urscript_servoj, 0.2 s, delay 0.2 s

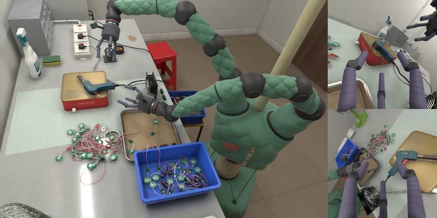R joints 82 21 2 61 46 91 75, 278 -735 242, 71 29 -64, 32 -95 -7, 70. L joints -57 65 27 59 140 45 79, 348 -591 120, 6 -100 -2, -49 -5 87, 76. Torso joints 41. Camera 985 -111 842, -65 -28 -71, -47 88 9
servoj([1.4295, 0.3681, 0.0434, 1.0664, 0.7942, 1.5823, 1.3123]) # right
rq_move(80) # right
servoj([-0.9993, 1.1359, 0.4730, 1.0246, 2.4448, 0.7833, 1.3768]) # left
rq_move(66) # left
set_torso([0.041])

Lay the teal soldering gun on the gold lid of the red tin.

halt
